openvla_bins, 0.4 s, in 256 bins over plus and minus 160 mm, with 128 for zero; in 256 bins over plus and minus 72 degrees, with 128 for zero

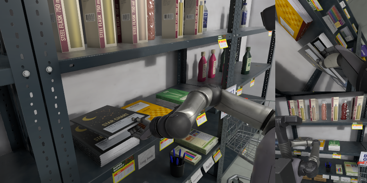R -13 102 684, -69 -42 59, -12 87 48, 5, tips 13 39 103, 19 55 105, 3 57 105, -10 56 101. Base. Camera 459, -5 -95 -32

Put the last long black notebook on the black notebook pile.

128 164 141 119 131 120 0 128 128 128 128 128 128 128 128 128 128 128 128 128 128 128
